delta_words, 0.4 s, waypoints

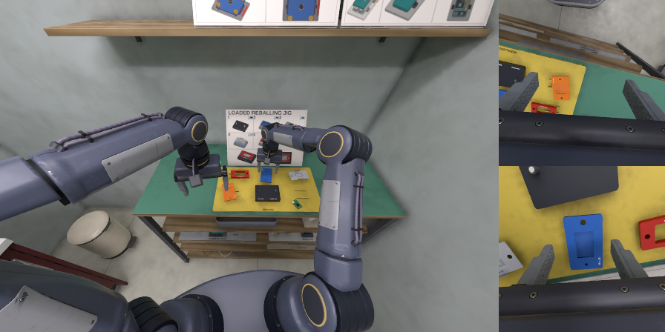R 91 610 553, 0 100 -1, -99 0 14, 73. L -132 418 301, 0 100 0, -99 0 -15, 110. Base. Camera 684, 0 72 69, 100 0 0

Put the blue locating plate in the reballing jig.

R left 3 down 6 away 7 tipaway 0 L right 0 B500500500
